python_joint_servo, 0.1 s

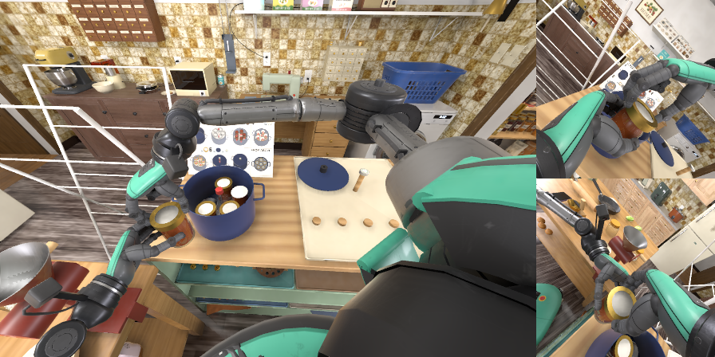R joints 91 38 -89 110 96 -56 -6, 396 23 272, -4 -2 -100, 23 97 -3, 61, tips 15 7 124, 23 84 125, 6 83 125, -10 43 56, -22 42 51. L joints -15 26 -15 126 68 -25 38, 393 24 225, 13 -98 -13, -99 -13 -1, 56, tips 16 -12 124, 21 -82 126, 4 -84 125, -13 -84 121, -28 -80 109. Torso joints 395. Base. Head -32 42. Camera 77 -44 600, 62 -39 -68, -52 -85 1
right.servo_j([1.593, 0.665, -1.554, 1.911, 1.683, -0.982, -0.108])
right.gripper.move(0.061)
right.move_thumb(0.015, 0.007, 0.124)
right.move_index(0.023, 0.084, 0.125)
right.move_middle(0.006, 0.083, 0.125)
right.move_ring(-0.010, 0.043, 0.056)
right.move_little(-0.022, 0.042, 0.051)
left.servo_j([-0.269, 0.451, -0.256, 2.194, 1.189, -0.442, 0.661])
left.gripper.move(0.056)
left.move_thumb(0.016, -0.012, 0.124)
left.move_index(0.021, -0.082, 0.126)
left.move_middle(0.004, -0.084, 0.125)
left.move_ring(-0.013, -0.084, 0.121)
left.move_little(-0.028, -0.080, 0.109)
torso.move(0.395)
base.move(0.000, 0.000, 0.000)
head.move(-0.550, 0.739)

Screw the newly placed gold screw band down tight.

right.servo_j([1.693, 0.694, -1.646, 2.070, 1.345, -0.958, 0.578])
right.gripper.move(0.046)
right.move_thumb(0.018, 0.044, 0.117)
right.move_index(0.022, 0.064, 0.122)
right.move_middle(0.006, 0.066, 0.121)
right.move_ring(-0.011, 0.042, 0.056)
left.servo_j([-0.271, 0.448, -0.251, 2.202, 1.177, -0.449, 0.675])
left.gripper.move(0.041)
left.move_thumb(0.019, -0.056, 0.111)
left.move_index(0.020, -0.059, 0.121)
left.move_middle(0.004, -0.069, 0.123)
left.move_ring(-0.012, -0.078, 0.121)
torso.move(0.392)
